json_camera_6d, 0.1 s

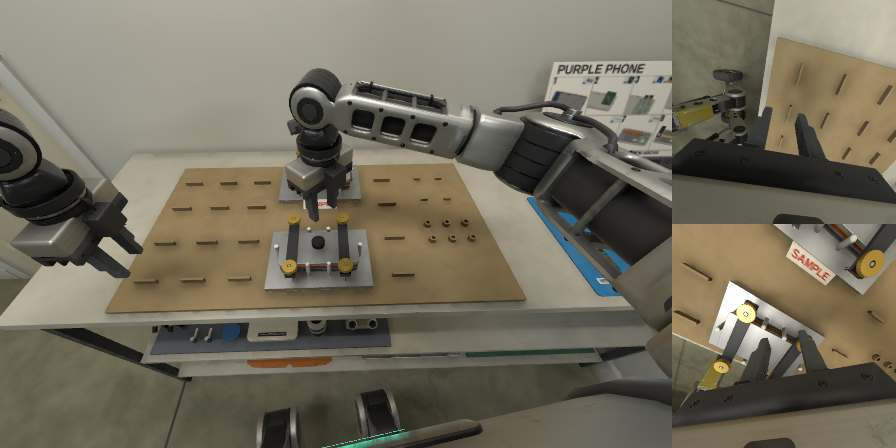R -26 -32 497, 0 64 77, 69 -55 46, 39. L -332 56 399, -1 64 77, -3 -77 64, 33. Base. Head -10 50. Camera 474, 0 -64 -77
{"right": {"position": [-0.026, -0.032, 0.497], "rotation": [-0.721, -0.530, 0.446, 0.693, -0.552, 0.465], "gripper": 0.039}, "left": {"position": [-0.332, 0.056, 0.399], "rotation": [-1.000, 0.019, -0.023, -0.029, -0.769, 0.639], "gripper": 0.033}, "base": [0.000, 0.000, 0.000], "head": [-0.169, 0.871]}

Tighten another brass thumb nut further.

{"right": {"position": [-0.039, -0.032, 0.497], "rotation": [-0.955, -0.228, 0.192, 0.298, -0.730, 0.615], "gripper": 0.039}, "left": {"position": [-0.332, 0.056, 0.399], "rotation": [-1.000, 0.020, -0.022, -0.030, -0.769, 0.639], "gripper": 0.033}, "base": [0.000, 0.000, 0.000], "head": [-0.169, 0.871]}
